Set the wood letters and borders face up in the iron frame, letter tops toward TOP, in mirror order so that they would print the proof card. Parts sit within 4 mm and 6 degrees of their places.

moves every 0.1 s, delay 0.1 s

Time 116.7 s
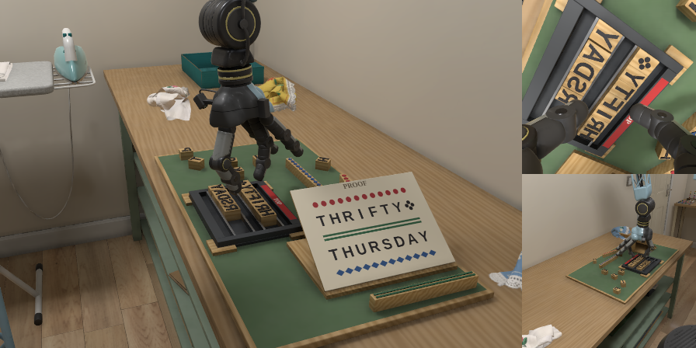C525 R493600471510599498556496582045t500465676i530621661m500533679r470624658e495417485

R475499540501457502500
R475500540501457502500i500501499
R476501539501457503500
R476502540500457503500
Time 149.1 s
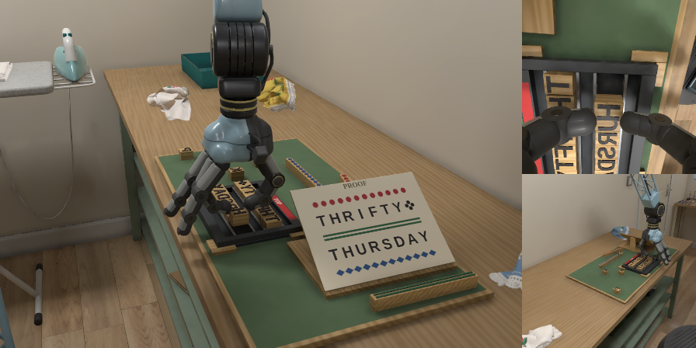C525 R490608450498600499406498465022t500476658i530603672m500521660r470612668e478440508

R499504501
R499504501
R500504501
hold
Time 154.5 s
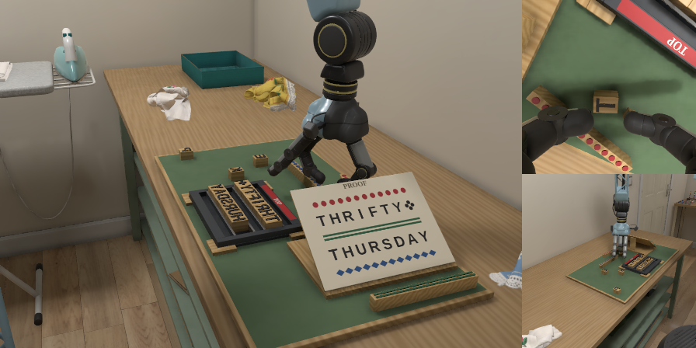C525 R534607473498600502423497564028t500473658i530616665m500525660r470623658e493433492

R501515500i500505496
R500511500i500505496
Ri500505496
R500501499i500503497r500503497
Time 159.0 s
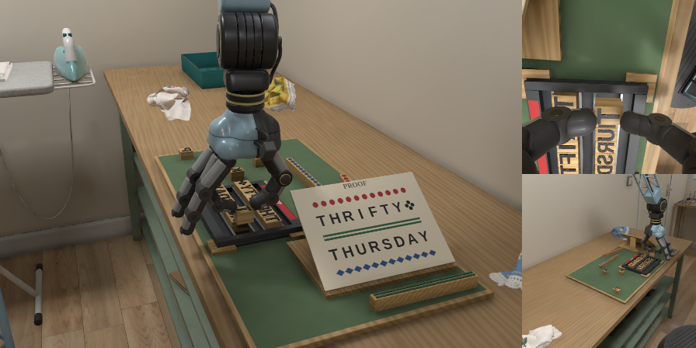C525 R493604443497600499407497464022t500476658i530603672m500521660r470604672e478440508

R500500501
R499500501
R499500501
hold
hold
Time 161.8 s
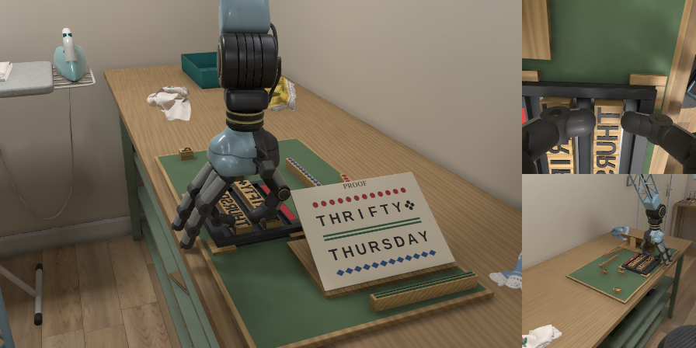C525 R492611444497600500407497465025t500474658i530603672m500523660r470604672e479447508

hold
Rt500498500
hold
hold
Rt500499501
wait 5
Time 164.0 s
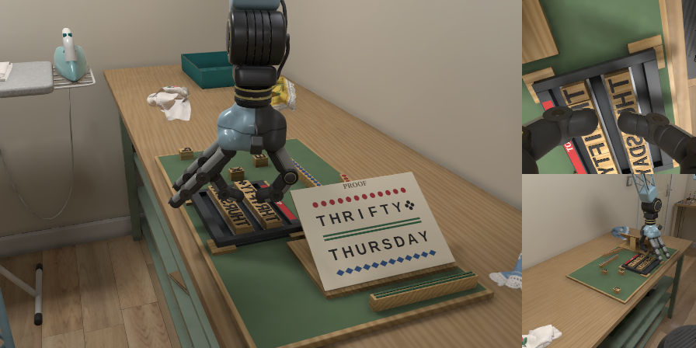C525 R496603452496600501400496504018t500477658i530623659m500518660r470624658e487429498

R515498532501546501500t500501500i500503497m500501500
R515498532501546501500i500503497
R515499532501545501500i500505496
R514499532501545501500i500503497
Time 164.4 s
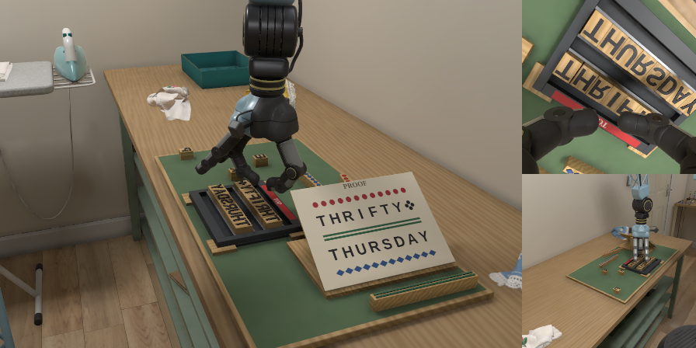C525 R502602465497600503423495564017t500478658i530620661m500519660r470623659e499419480

R513500532502546501500
R514501533502546501500i500505496
R514502532502545500500i500505496
R514502532501545500500
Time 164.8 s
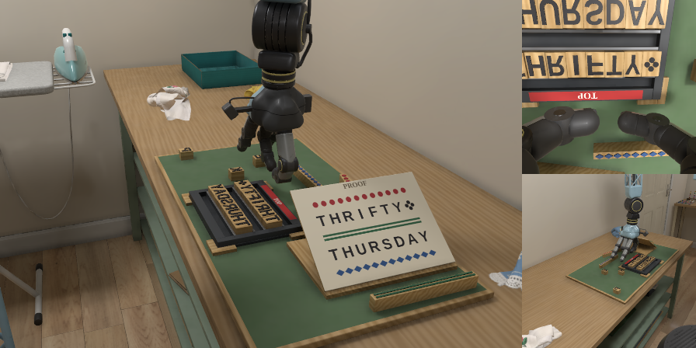C525 R508602478499600506477494597017t500478658i530619662m500519660r470623659e505418471

R514503533501545500500
R514503532501545499500
R515504531501545499500
R514505532501545499500
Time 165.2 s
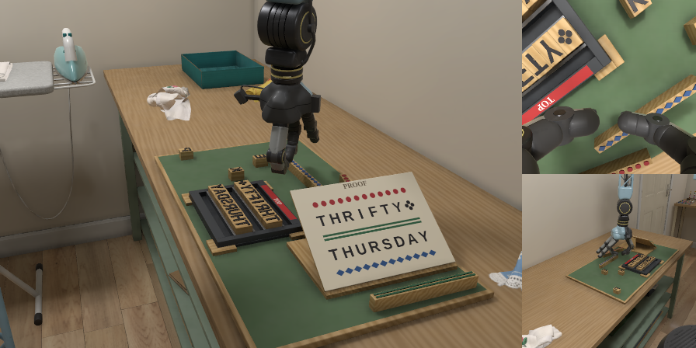C525 R514604491503600507539492592017t500478658i530624657m500519660r470623659e502420476

R514506532501544499500
R512506529501540498500
R510504523501530498500
R506503514500520499500
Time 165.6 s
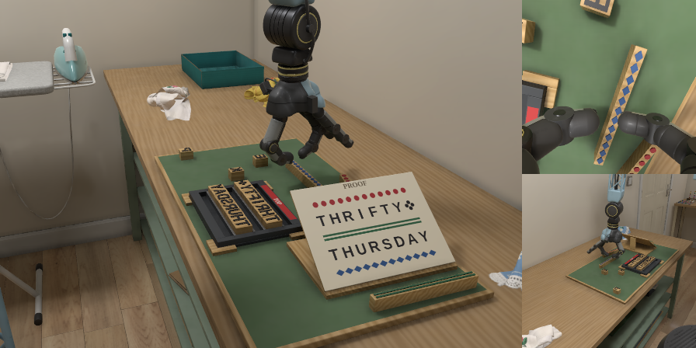C525 R520606504507600505585491552017t500478658i530624657m500519660r470623659e496424486

R503502506500510499500
hold
hold
hold
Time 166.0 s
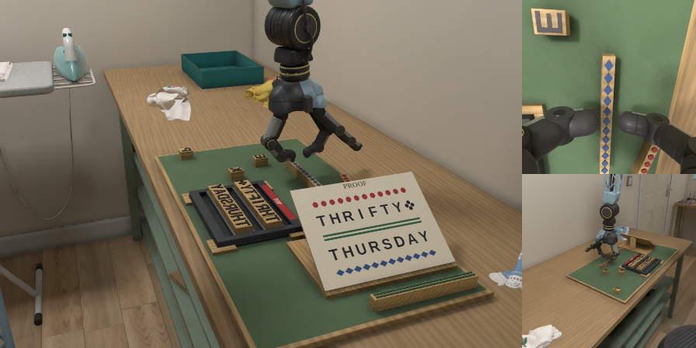C525 R522607508509600503593490534017t500478658i530624657m500519660r470623659e492426491

hold
hold
R504502493
R507505486500499500500
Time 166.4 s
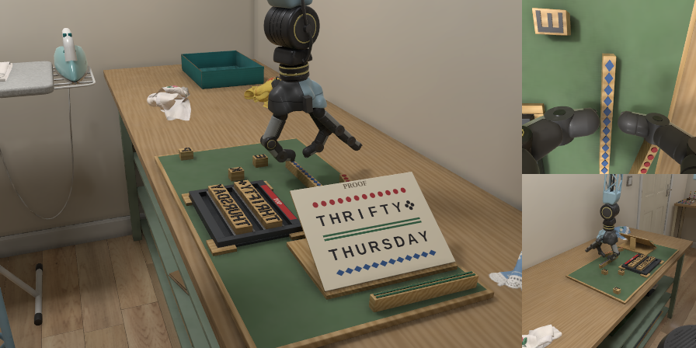C525 R522607508510599503593490535017t500478658i530624657m500519660r470623659e492425491

R508509483
R506511486
R503513491
R502512495
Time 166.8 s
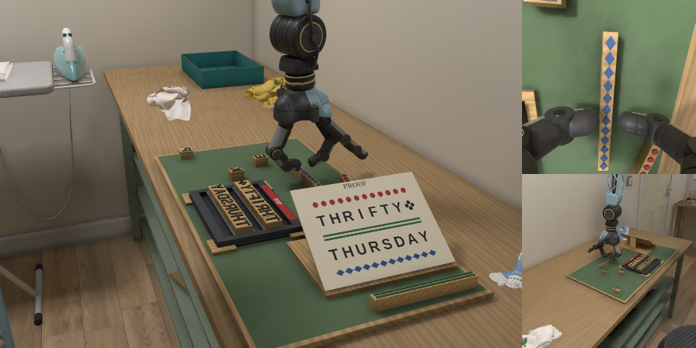C525 R525610502509599503593490536017t500478658i530624657m500519660r470623659e496428488

R501508498
hold
hold
hold
hold
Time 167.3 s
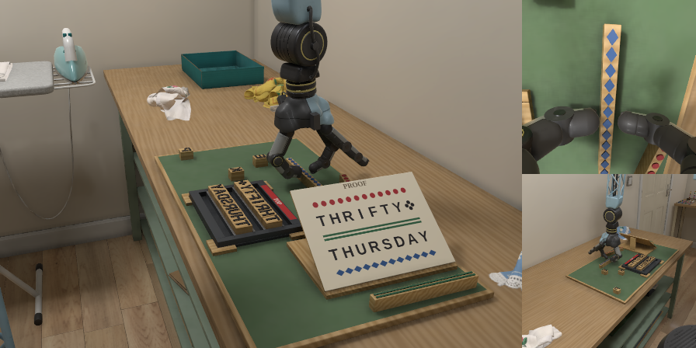C525 R525613501510599503593490536017t500478658i530624657m500519660r470623659e498431487

hold
R500500499
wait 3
Rt500502500m500499500
Rt500505500m500495500
hold
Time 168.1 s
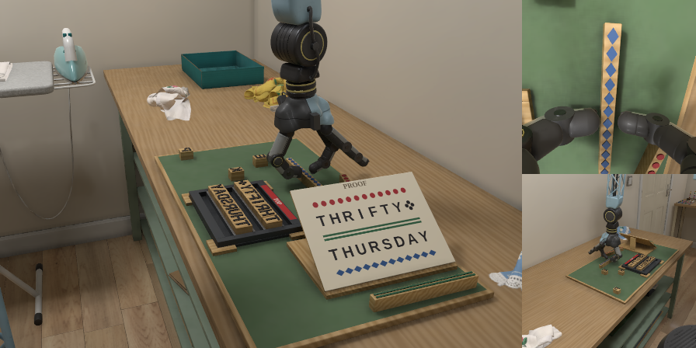C525 R525613501510599503593490536016t500479658i530624657m500519660r470623659e498431487

Rt500504500m500495500
Rt500504500m500495500
Rt500499499m500499499
Rt500499499i500498502m500499499r500499500
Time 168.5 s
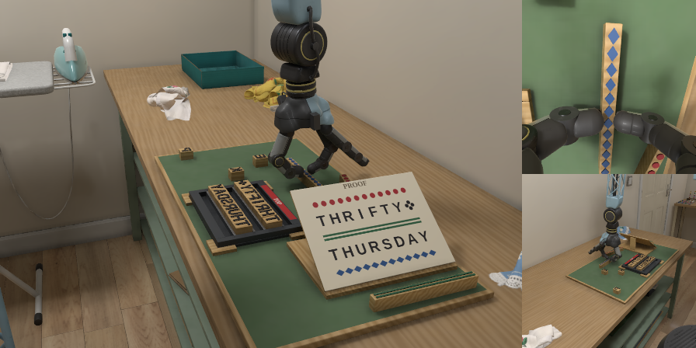C525 R525613501510599503593490536008t500483658i530624657m500515660r470623659e498431487

Ri500497503r500498501
Rt500501499i500496503m500498499r500498501
Rt500502500i500497503r500501499
Ri500498502
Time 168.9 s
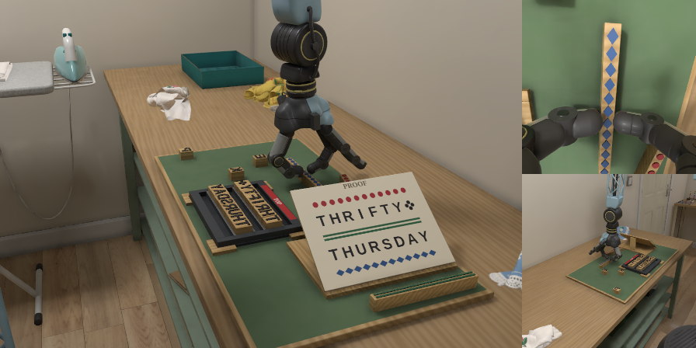C525 R525613501510599503593490536009t500482657i530621660m500514660r470616664e498431487

Ri500496503r500504497
R500499500t500502499i500497502m500496499r500503498
Ri500496503r500500499
R501498500t500502499i500499500r500497502
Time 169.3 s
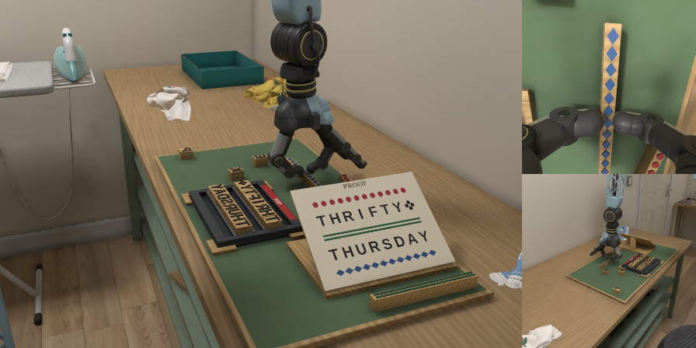C525 R525613501510599503593490536007t500483658i530614666m500513659r470618663e498431487

R500497500t500503499i500501499r500495503
R500489500i500501499r500492505
R500476500m500496498r500492505
R496471495r500492505
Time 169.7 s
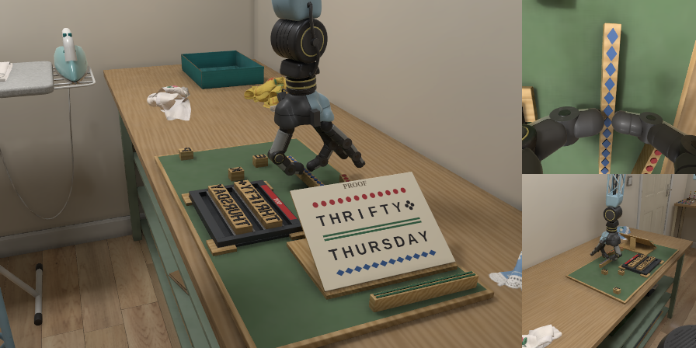C525 R525612501509599503593490536007t500483658i530609669m500513660r470612666e497430487

R486478486i500504497r500493504
R473488474
R463492465
R455493458
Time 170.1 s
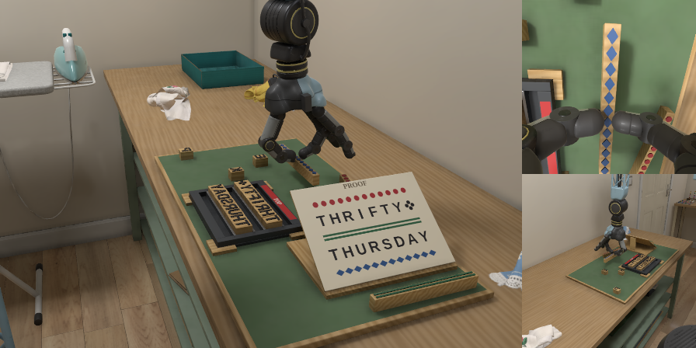C525 R518602494510599504593490536007t500483658i530608670m500513660r470603672e496420485

R453494455
R452498455
R452501456
R453503457e507511496
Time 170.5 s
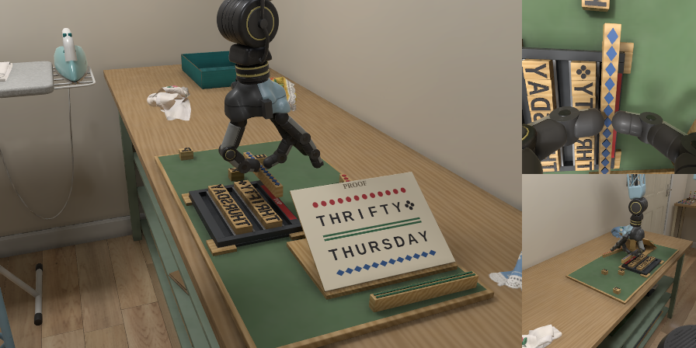C525 R499601477510599504593489536007t500483658i530608670m500513660r470603672e498416481

R455505457e508516497
R463507464
R474507475500501501500
R486504487
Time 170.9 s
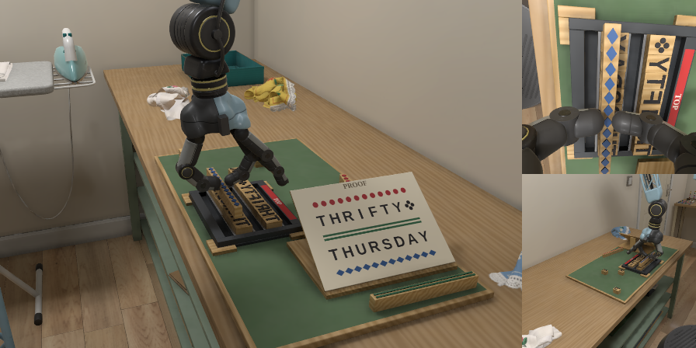C525 R482603461510599504593489536007t500483658i530608670m500513660r470603672e501422479

R494502494
hold
R500500500
hold
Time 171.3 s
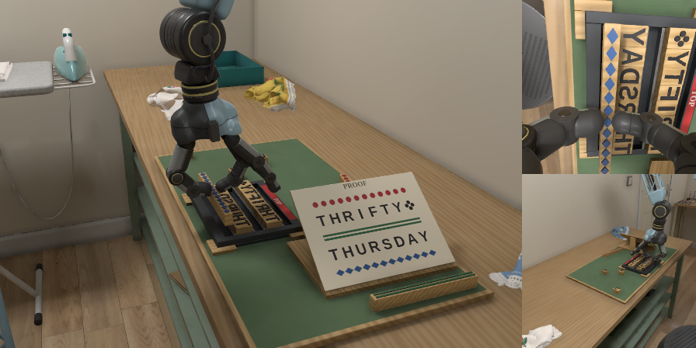C525 R480604459509599504593490535007t500483658i530608670m500513660r470603672e503425478

R500500500
R499504501
R499507501501500501500
R499510501502500501500
